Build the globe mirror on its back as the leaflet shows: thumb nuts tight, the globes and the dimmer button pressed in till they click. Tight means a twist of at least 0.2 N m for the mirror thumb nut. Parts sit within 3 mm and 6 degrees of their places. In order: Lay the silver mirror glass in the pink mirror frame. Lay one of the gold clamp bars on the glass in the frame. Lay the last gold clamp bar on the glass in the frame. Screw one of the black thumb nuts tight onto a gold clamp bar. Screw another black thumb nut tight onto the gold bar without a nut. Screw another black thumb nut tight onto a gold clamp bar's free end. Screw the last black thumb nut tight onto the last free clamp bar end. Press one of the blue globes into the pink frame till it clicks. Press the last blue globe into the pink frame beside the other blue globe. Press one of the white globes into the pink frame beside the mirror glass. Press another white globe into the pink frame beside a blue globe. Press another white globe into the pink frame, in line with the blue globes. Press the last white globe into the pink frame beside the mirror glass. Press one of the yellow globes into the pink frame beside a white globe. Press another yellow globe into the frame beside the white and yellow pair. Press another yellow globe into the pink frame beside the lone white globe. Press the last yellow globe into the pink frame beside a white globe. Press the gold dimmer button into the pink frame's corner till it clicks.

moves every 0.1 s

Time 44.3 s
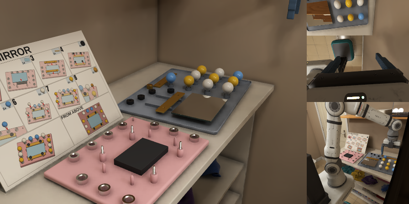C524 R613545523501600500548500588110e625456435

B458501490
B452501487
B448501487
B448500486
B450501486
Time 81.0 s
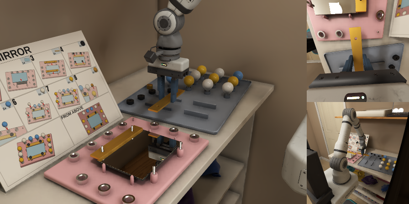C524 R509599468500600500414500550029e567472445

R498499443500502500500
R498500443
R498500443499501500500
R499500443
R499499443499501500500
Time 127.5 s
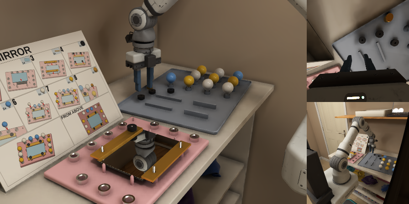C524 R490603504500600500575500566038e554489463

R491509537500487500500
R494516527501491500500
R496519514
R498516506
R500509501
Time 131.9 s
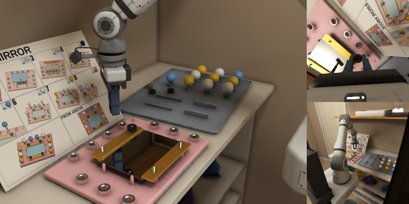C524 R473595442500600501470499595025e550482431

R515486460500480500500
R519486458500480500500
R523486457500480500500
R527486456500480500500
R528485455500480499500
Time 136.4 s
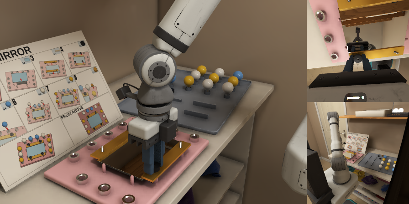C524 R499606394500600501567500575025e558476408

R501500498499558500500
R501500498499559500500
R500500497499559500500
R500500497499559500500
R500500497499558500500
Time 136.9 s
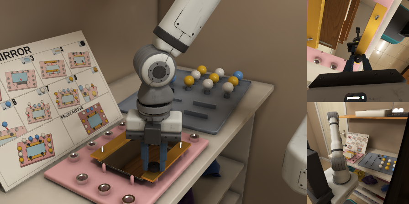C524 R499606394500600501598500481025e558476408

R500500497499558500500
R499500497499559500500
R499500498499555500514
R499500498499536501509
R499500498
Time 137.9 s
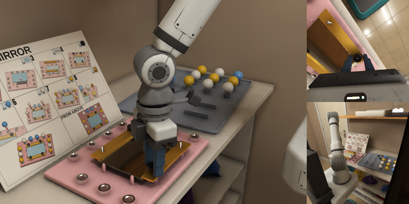C524 R499606394500600501544500410034e558476407

R500499500500477500500
R500499500500454500500
R501500500500442500500
R501500500500441500500
R500500500500440500500
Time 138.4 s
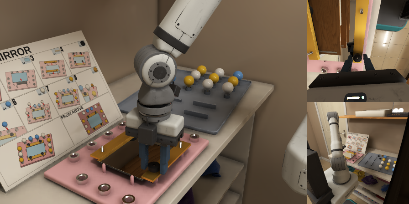C524 R499606394500600500596500471034e558476407

R500500501500440500500
R500500501500441500500
R500500500500441500500
R500499500500441500500
R500500500500441500500
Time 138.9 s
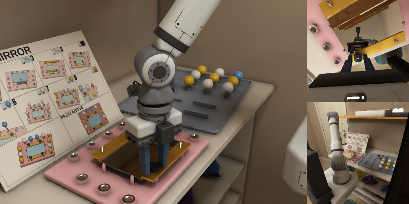C524 R499606394500600500573500568034e558476408

R500500500500441500500
R500500500501440500500
R500500500501440500500
R500500500500441500500
R500500500500441499500
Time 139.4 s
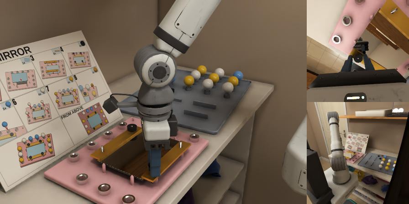C524 R499606394500600500478500598034e558476408

R500499500500441500500
R500500500500440500500
R501500501500441500500
R501500501500441500500
R500499500500441500500
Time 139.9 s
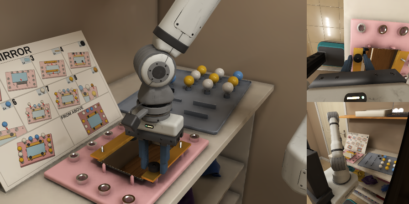C524 R499606394500600500405500530034e558476408

R500499500500440500500
R500500500500440500500
R500500500500441501500
R500500500500441501500
R500500500500441500500
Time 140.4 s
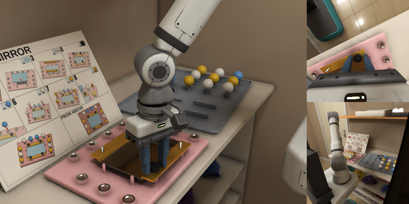C524 R499606394500600500426500432034e558476408

R500500500500441500500
R500500500500441500500
R501499500500444500500
R500500500500463500500
R500500500
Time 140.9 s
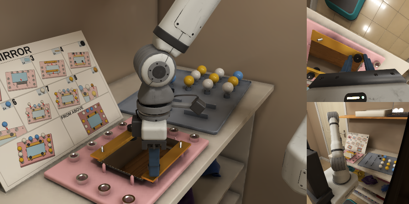C524 R499606394500600500501500400034e558476408

hold
R500499500500500500466
hold
R500500500
hold
hold
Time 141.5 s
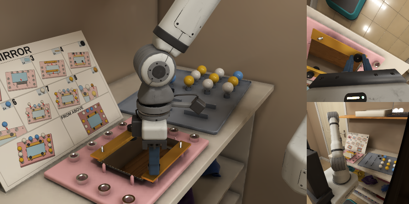C524 R499606394500600500502500400025e558476408

hold
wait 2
R500500500500523500500
R500500500500547500500
R500500500500559500500
R500500500500559500500
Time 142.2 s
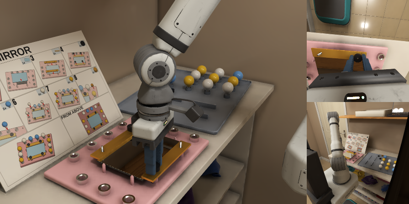C524 R499606394500600500452500412025e558476408

R500500500500559500500
R500500500500559500500
R500500500500560500500
R500500500500560500500
R500500500500559500500
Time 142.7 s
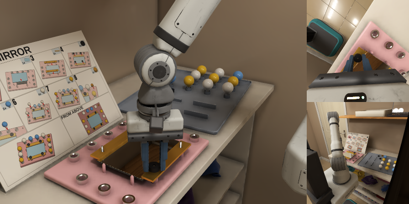C524 R499606394500600500400500497025e558476408

R500500500500559500500
R500500500500559500500
R500500500500560500500
R500500500500560500500
R500500500500559500500
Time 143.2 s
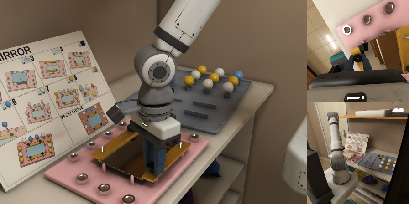C524 R499606394500600501448499585025e558476408

R500501500500559500500
R500501500500559500500
R500501500499560500500
R500501500499560500500
R500501500500560500500
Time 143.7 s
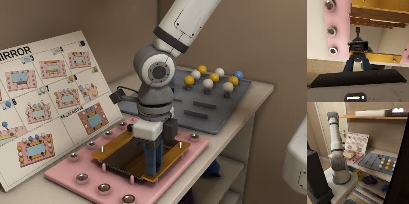C524 R499606394500600500538499593025e558476408

R500501500500559500500
R500501500500559500500
R500501500500559500500
R500501500500560501500
R500501500500560501500
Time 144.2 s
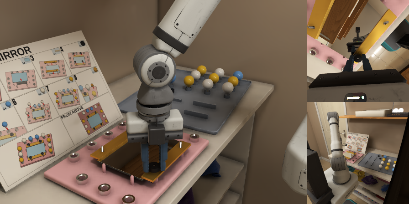C524 R499606394500600501600500504025e558476408

R500501500500559500500
R500501500500559500500
R500501500500560500500
R500501500500556501514
R500501500500536501509
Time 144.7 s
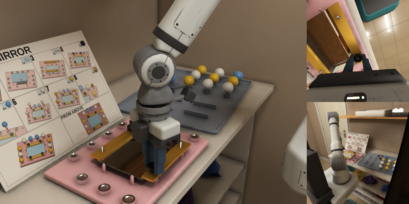C524 R499606394500600500555500416028e558476408

R500500500500515500500
hold
hold
hold
R501500500500476500500
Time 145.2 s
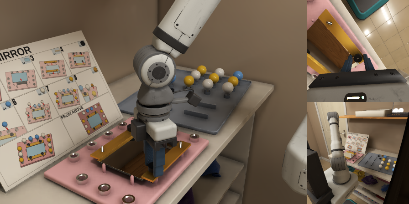C524 R499606394500600500543500410034e558476408

R501500500500453500500
R500500500500441500500
R500500500500441500500
R500500500500441500500
R500500500500441500500
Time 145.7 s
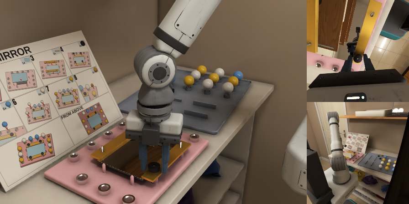C524 R499606394500600501600500491034e558476408

R500499500500441500500
R500500500500440500500
R500500500500440500500
R500500500500441500500
R500500500500441500500
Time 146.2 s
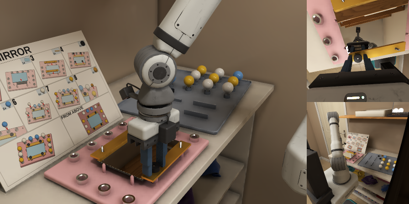C524 R499606394500600500558500582034e558476408

R500500500500441500500
R500500500500441500500
R500499500501441500500
R500499500501440500500
R500500500500440500500
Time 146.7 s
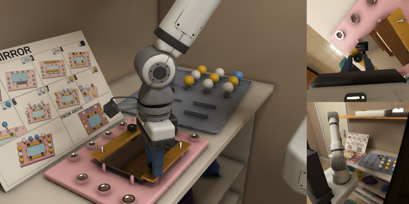C524 R499606394500600501468499595034e558476408

R500500500500441500500
R500500500500441500500
R501500500500440500500
R500500500500440500500
R500500500501441500500
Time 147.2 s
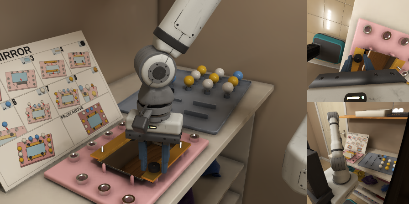C524 R499606394500600500400500509034e558476408

R500499500501441500500
R501500500500441500500
R500500500500441500500
R500500500500441500500
R500499500500440500500
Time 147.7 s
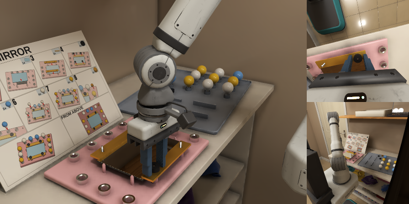C524 R499606394500600500442501419034e558476408

R500499500500440500500
R500500500500444500500
R500500500500464500500
hold
R500500500500498500500
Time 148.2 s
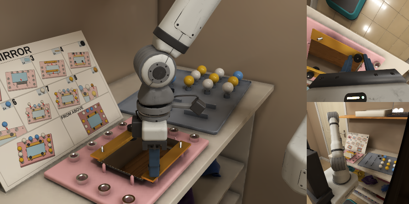C524 R499606394500600500502500400034e558476408

R500500500500500500466
hold
hold
hold
hold
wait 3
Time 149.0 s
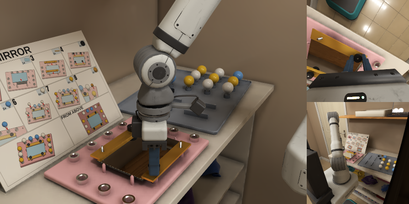C524 R499606394500600500502500400025e558476408

R500500500500523500500
R500500500500546500500
R500500500500558500500
R500500500500559500500
R500500500500560500500
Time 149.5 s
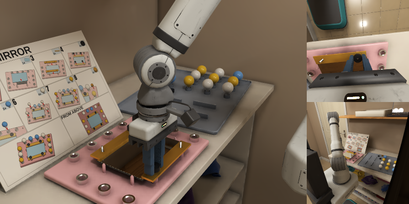C524 R499606394500600500436501423025e558476408

R500500500500560500500
R500500500500559500500
R500500500500559500500
R500500500500559500500
R500500500500560500500
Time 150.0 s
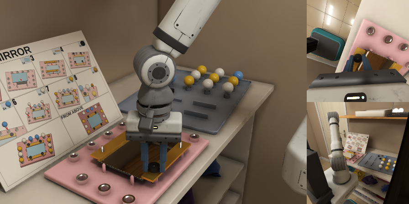C524 R499606394500600500401500517025e557476408

R500500500500560500500
R500500500500559500500
R500500500500559500500
R500500500500559500500
R500500500500560500500
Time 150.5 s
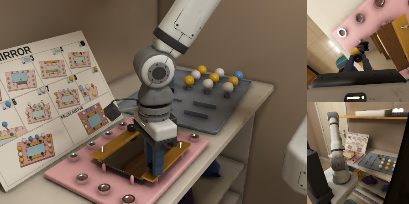C524 R499606394500600500465500594025e557476408

R500500500500560500500
R500500500500559500500
R500500500500559500500
R500500500500559500500
R500500500500559500500
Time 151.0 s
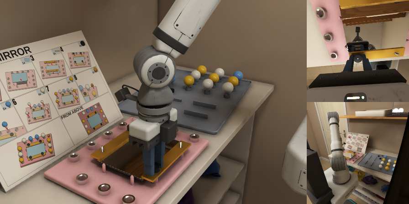C524 R499606394501600500564499577025e557476408

R500500500500559500500
R500500500500560500500
R500500500500560500500
R500500500500559500500
R500500500500559500500
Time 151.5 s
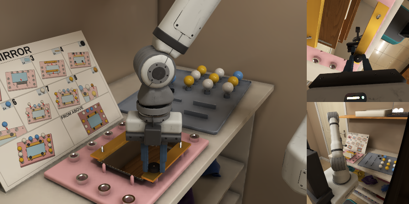C524 R499606394500600500600500494025e557476408

R500500500500560500500
R500500500500560500500
R500500500500555500514
R500500500500536500509
R500500500500515500500
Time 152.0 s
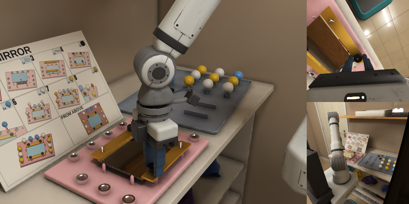C524 R499606394500600500546500411035e557476408

hold
hold
hold
R501500500500477500500
R501500500500454500500
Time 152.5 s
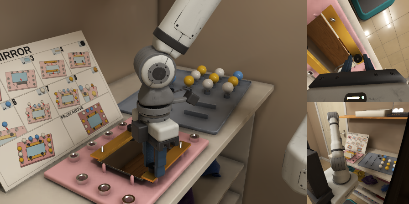C524 R499607394500600500553500415034e557476408

R500500500500441500500
R500500500500441500500
R500500500500441500500
R500500500500441500500
R500499500500440500500
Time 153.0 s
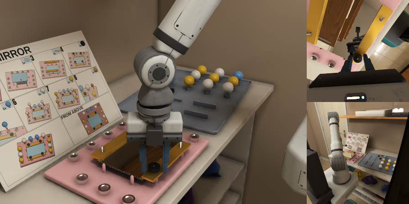C524 R499607394500600500599500512034e557476408

R500500500500440500500
R500500500500441500500
R500500500500441500500
R500499500500441500500
R500499500500441500500
